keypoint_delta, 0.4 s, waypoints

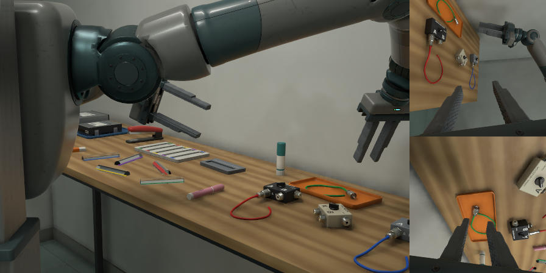R 386 310 1299, -18 89 42, -94 -3 -33, 36. L -11 222 1277, 85 34 -39, 32 -94 -11, 60. Camera 1218, 0 20 98, 100 0 0

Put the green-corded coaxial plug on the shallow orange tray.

done
